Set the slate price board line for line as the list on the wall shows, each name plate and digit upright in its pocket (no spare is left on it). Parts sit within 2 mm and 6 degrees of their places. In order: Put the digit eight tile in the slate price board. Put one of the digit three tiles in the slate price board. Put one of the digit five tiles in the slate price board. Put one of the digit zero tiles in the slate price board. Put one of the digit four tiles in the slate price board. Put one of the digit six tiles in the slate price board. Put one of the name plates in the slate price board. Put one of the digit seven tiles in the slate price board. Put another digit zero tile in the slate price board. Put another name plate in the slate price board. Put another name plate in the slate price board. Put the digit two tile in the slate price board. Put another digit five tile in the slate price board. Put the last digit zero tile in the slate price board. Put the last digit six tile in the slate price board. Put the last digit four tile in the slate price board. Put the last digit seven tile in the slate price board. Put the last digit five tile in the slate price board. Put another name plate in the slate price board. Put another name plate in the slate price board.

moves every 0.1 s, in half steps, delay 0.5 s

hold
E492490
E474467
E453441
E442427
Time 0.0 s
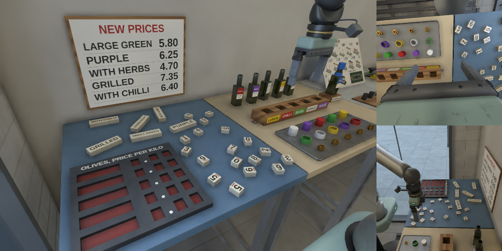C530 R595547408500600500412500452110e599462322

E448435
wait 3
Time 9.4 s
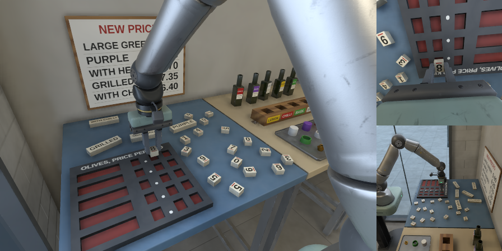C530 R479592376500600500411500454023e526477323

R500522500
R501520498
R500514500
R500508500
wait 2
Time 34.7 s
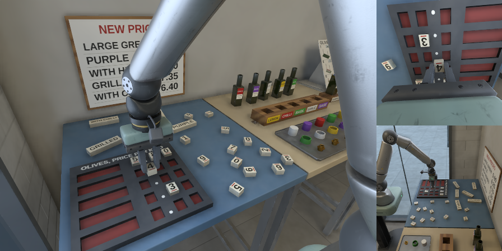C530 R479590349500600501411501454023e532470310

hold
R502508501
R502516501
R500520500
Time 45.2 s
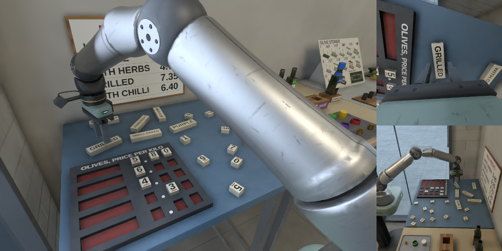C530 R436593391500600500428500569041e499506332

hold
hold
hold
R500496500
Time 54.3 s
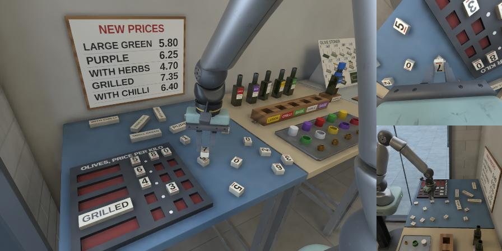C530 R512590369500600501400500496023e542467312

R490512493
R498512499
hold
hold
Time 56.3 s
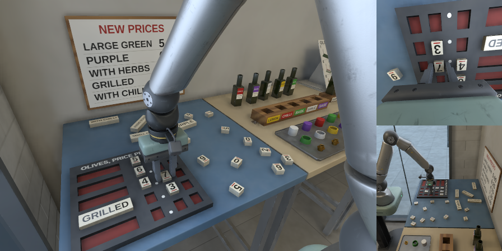C530 R491598354500600500411500454030e533470313

R537466513500490500500
R565470525500484500511
R593484534500478500500
R608496540500474500500
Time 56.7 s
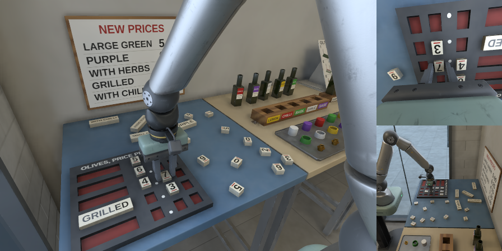C530 R491596354500600500411500454030e534470312

R614500539500474500500
R614500539500472500500
R613500541500472500500
R602504538500474500500
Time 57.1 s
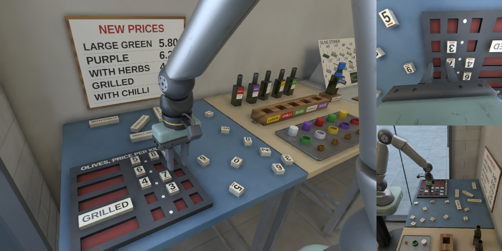C530 R507590361500600500419500442041e543466310

R586508530501478498500
R559512521499486497500
R528516509
R508514503500498500500
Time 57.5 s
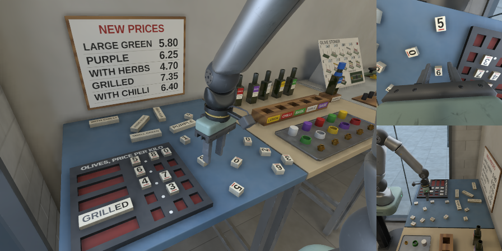C530 R529590368499600500431499428041e552465311

R500506500
hold
hold
hold
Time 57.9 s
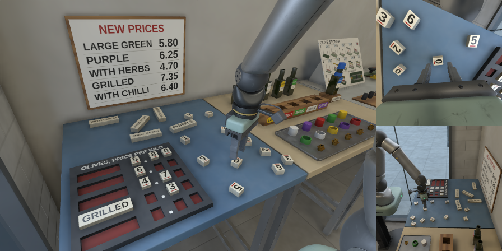C530 R543592373500600499439499421041e556466315

R500514500
R500528500
R500528500
R500520500
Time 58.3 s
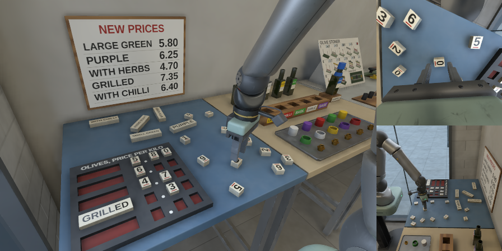C530 R543593373500600500439500420041e556466315

R500512500501500498500
R500504500501500498482
R500500500
hold
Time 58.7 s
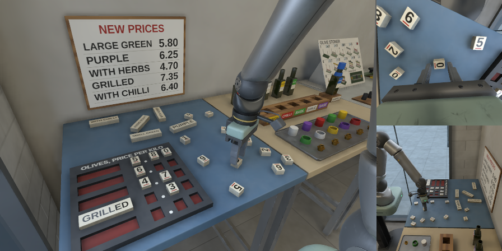C530 R543598373500600500439500420041e555468319

hold
R500498500
R500484500
R498470499500502500490
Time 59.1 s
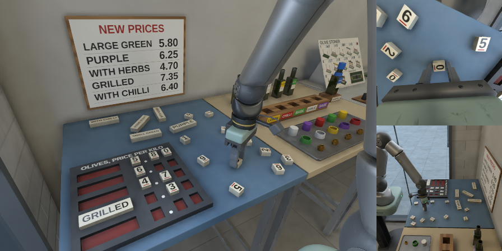C530 R543599373500600500440500420029e554468320

R489460495500514500500
R477458494500530500500
R457472488500556500500
R440490481499580502500
R431498477499592502500
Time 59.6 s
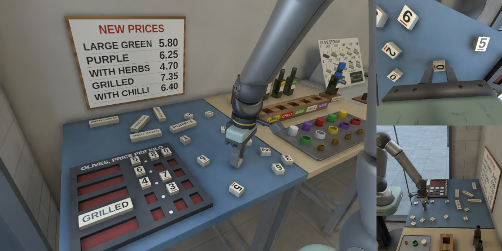C530 R543596373500600500439500421029e555467317

R431500477500594500500
R431500477500594500500
R431500477500594500500
R431500477499594502500
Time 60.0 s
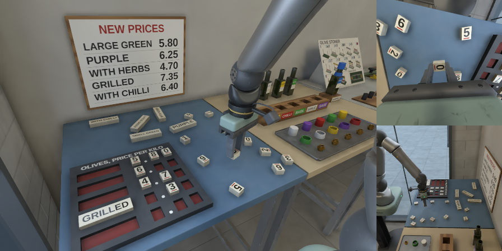C530 R534590370500600500413500452029e552465311

R431500477499594502500
R433500478500594500500
R436500480502588501500
R452504484502564501500
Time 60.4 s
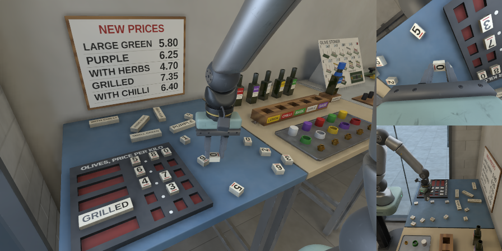C530 R518589365500600500402500521029e546465309

R472508491500538500500
R488512497500518500500
R498514499
R501510498
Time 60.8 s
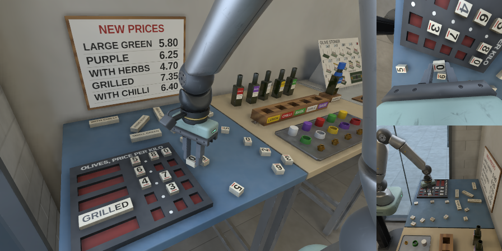C530 R505590361500600500432500574029e538467307

hold
hold
hold
R499508502500502500500
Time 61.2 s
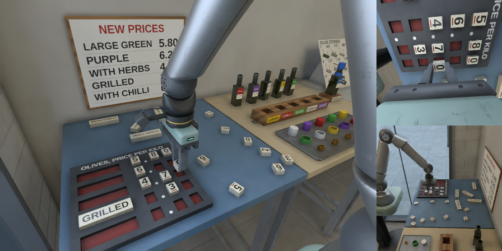C530 R500592359500600500454500589029e535468307

R499516502
R500520500
R500520500
R500514500
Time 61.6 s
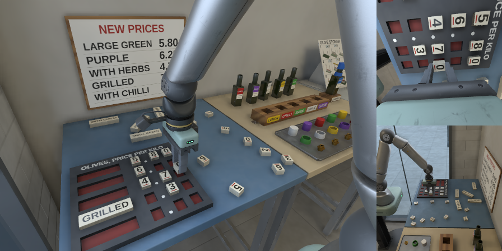C530 R500592359500600500453500588029e535468307

R500508500
hold
hold
R500502500500500500510
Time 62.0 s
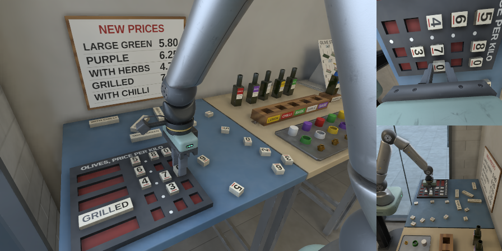C530 R500596359500600500454500589029e532469309

R500502500500500500507
hold
hold
R500498500
R500486500
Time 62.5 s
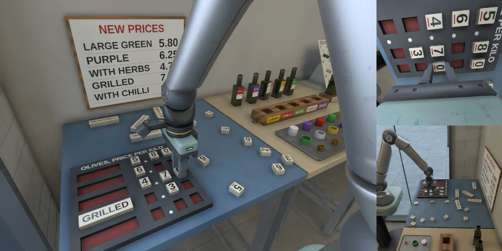C530 R500597359500600500454500589029e532470310

R501474506
R502466526500498500500
R501466552500496500505
R501480583500494500500
R501492605500492500500
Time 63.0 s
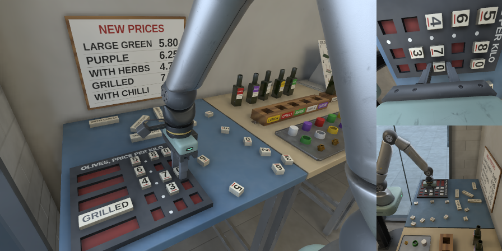C530 R500596359500600500454500589036e532469309

R502500618498492499500
R502500618500492500500
R502500618502492501500
R503500616502492501500
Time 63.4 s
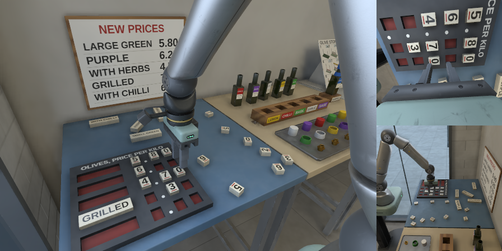C530 R500590370500600500452500588041e533470312

R502502618500492500500
R501502615500492500500
R501506598502494501500
R500510575502496501500
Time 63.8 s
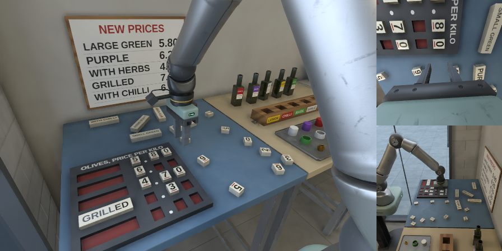C530 R500590396500600500446500584041e529479328

R499514543
R499516516
R499508502
hold
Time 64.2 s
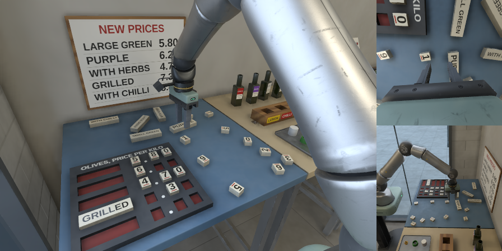C530 R501590420500600499442501581041e527492344

hold
R500514500
R500528500
R500528500
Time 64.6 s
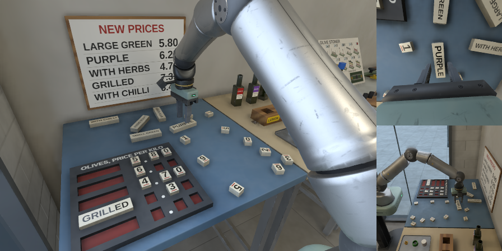C530 R501593426500600499441500581041e526497348

R501520498
R501512498
R500506500500498500482
hold
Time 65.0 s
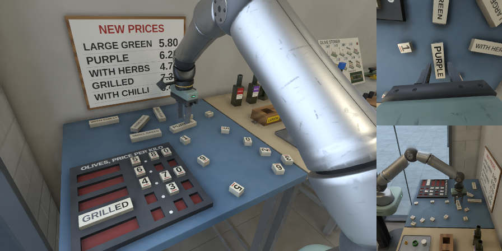C530 R501595426500600500441500581041e526498349

hold
hold
R500498500
R500486500
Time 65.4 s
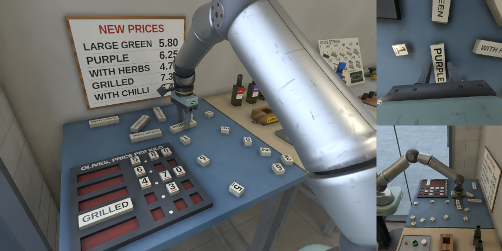C530 R501599426500600500440500580039e526499349

R501472498500502500490
R495460489
R484458477
R464470446501502498500
R449486419501504498500
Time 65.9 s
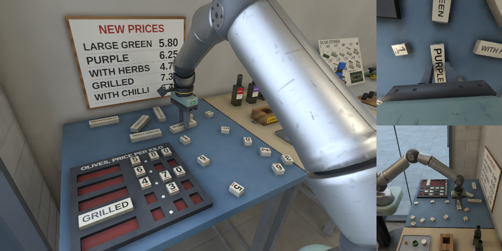C530 R501599426500600500440500580029e526499349

R439494405500506500500
R437498404497506501500
R439500402498506499500
R437500401500506500500
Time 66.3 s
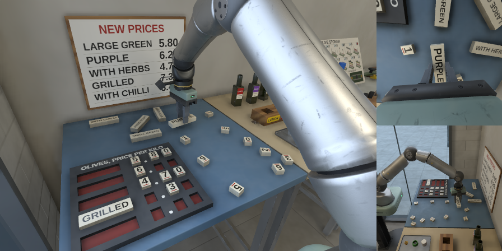C530 R497590420500600500442500581029e525492343

R437498401500504500500
R437500404500504500500
R439500402500506500500
R439500402500506500500
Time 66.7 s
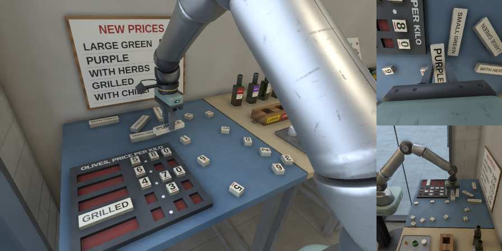C530 R485590401500600500445500583029e520485330

R439500402497506501500
R437500404497506501500
R440500408500504500500
R447500415500504500500
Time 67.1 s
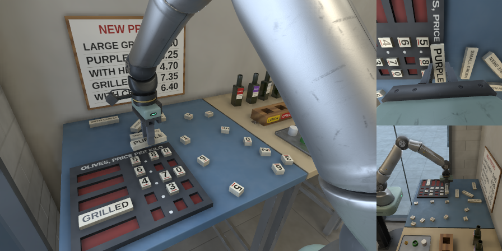C530 R471590380500600501448500585029e516480317

R463504441
R480508469500502500500
R491512489
R498512496
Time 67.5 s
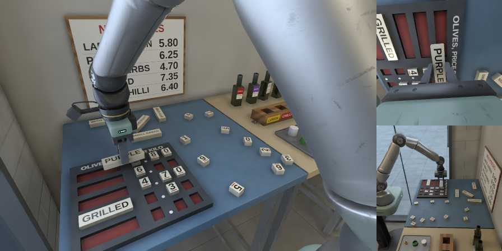C530 R456590356500600500452500588029e512479307

R500508500
hold
hold
R500508500
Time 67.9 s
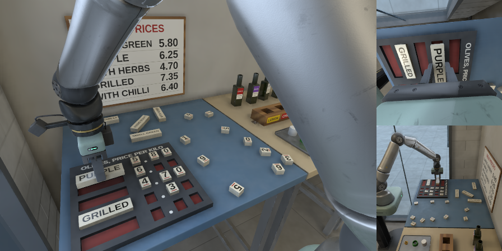C530 R450591347500600500454500589029e509480303

R500516500
R500522500
R500520500
R500516500
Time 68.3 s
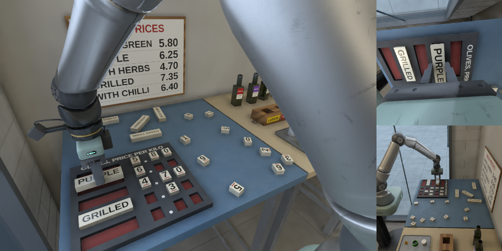C530 R450592347500600500454500589029e509480304

R500508500
hold
hold
R500502500500500500510
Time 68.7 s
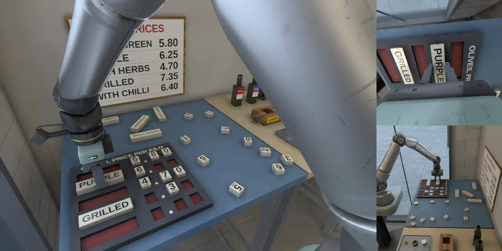C530 R450596347500600500454500589029e507482304

R500502500500500500507
hold
hold
R500492500
R500480500
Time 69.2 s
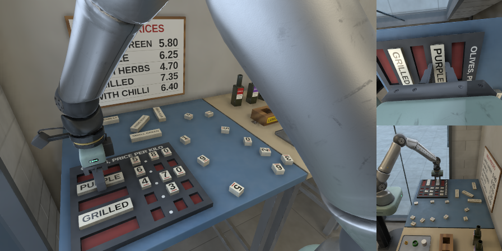C530 R450597347500600500454500589029e507482305

R501468516500496500500
R503464541500488500500
R508474573500478500505
R510486599500470500500
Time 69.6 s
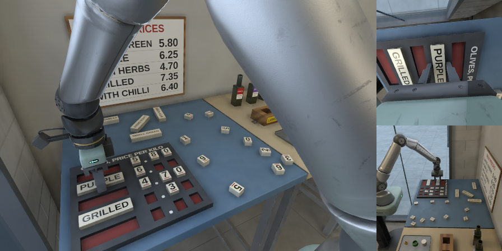C530 R450597347500600500454500589036e507482305

R510496616500466500500
R510500620500466500500
R511502619500466500500
R512502620500464500500
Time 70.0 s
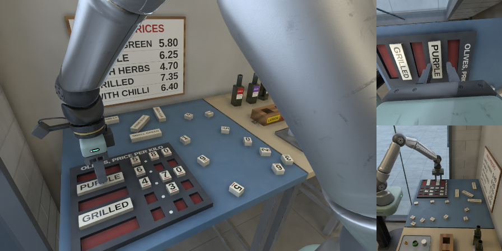C530 R451591353500600500448500585036e509481308

R512500620500464500500
R511500622502466501500
R511500619502466501500
R511500619500466500500
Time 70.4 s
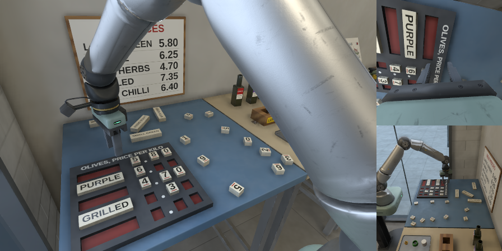C530 R453590382500600500426500567041e509489324

R508504609500468500500
R506508594502472501500
R505512564502480501500
R503516531
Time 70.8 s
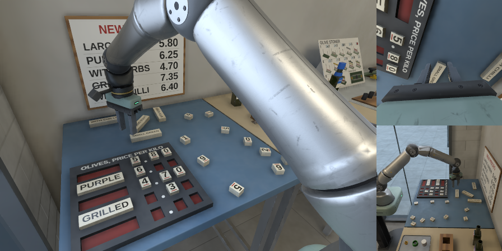C530 R456590408500600500411500545041e509503341

R499512509
hold
hold
hold
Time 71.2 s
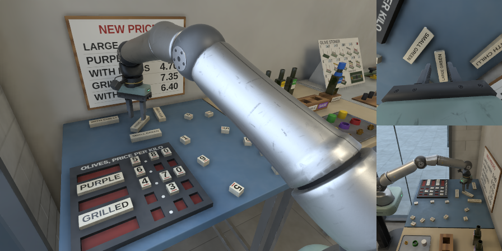C530 R458592428500600500403501525041e510524355

R500514500
R500528500
R500528500
R500520500
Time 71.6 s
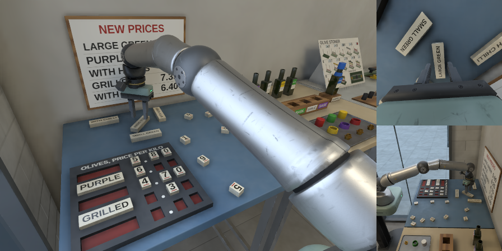C530 R458593429500600500403500525041e509526356

R500512500
R500506500500500500481
hold
hold
